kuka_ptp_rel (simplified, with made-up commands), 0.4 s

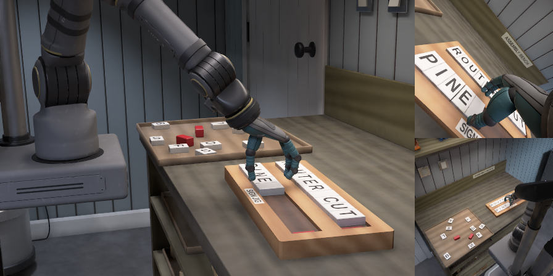R joints 76 26 34 114 34 19 -76, 426 -252 58, 0 -1 -100, 100 -3 0, 55, tips 12 5 105, 18 73 105, 4 72 105. Torso joints 518. Base. Camera 99 -1239 369, 20 95 -23, 98 -21 -3

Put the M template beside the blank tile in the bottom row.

PTP_REL {A1 -9.21, A2 -3.86, A3 2.91, A4 2.98, A5 -1.30, A6 -0.57, A7 5.06}
GRIP(54.6)
